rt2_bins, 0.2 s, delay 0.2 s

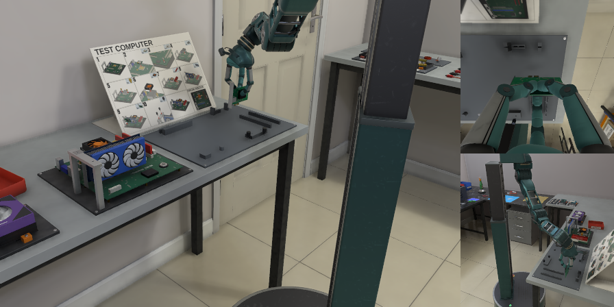R 328 -469 91, 4 -2 -100, -85 -53 -2, 5, tips 0 -7 151, 6 3 150, -16 9 152. Base. Camera -13 1042 579, 21 -88 -43, -97 -25 2

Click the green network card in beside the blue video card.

0 128 128 128 128 128 128 216 128 128 128 128 128 128 128 128 128 126 128 128
